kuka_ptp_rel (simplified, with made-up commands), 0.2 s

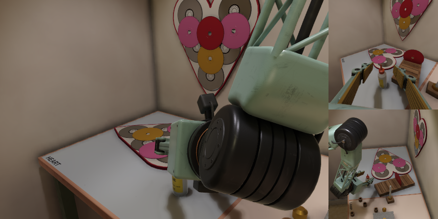R joints 32 59 143 -76 -68 -12, 588 13 137, 53 73 -43, 73 -65 -19, 80. Torso joints 230. Camera 192 -330 411, 67 67 -32, 69 -72 -6

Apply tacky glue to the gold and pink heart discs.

PTP_REL {A1 4.53, A2 5.03, A3 -0.26, A4 -3.23, A5 -3.79, A6 -10.79}
